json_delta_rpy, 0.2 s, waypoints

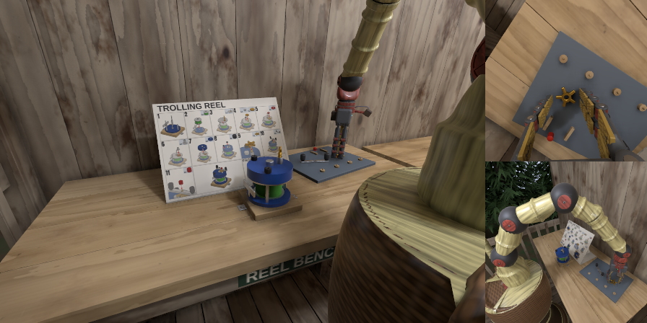R 518 -420 38, 0 0 -100, -47 88 0, 60. Camera 9 408 361, 77 -52 -38, -56 -83 -1

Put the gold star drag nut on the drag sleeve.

{"arm": {"position": {"x": -0.6, "y": 0.2, "z": -3.4}, "rotation": {"roll": 0.0, "pitch": -0.1, "yaw": 0.0}, "grip": 0.25}}
